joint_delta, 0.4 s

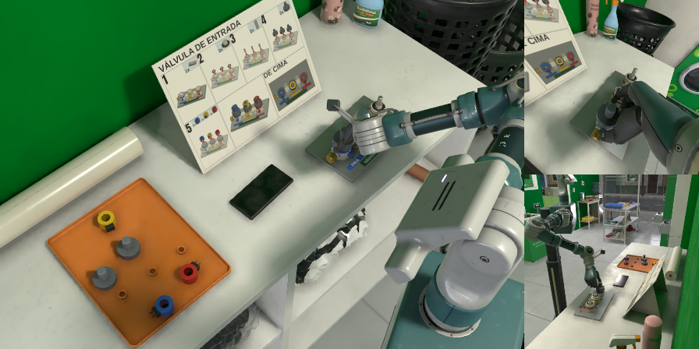R joints 78 105 -110 120 28 -66 145, 340 -549 980, 40 -3 -91, -11 -99 -2, 40, tips 15 9 124, 15 84 125, 6 44 74, -10 40 66, -21 40 59. Torso joints 808. Base. Camera 147 392 2127, 23 -54 -81, -91 -41 1

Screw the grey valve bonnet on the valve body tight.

R692524348496486474446499t499500500i500501500m500500500r500500500l500500499 T504 B500500500
